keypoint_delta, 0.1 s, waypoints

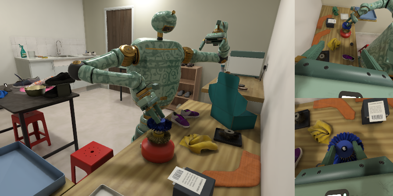R 70 335 710, 59 77 -27, -41 -1 -91, 51. L 382 21 1060, -48 60 -64, -76 8 65, 110. Base. Camera 527, 1 32 95, 100 -3 0

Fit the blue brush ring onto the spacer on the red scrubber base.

R500500500498501496502501504 L500500499 B500500500
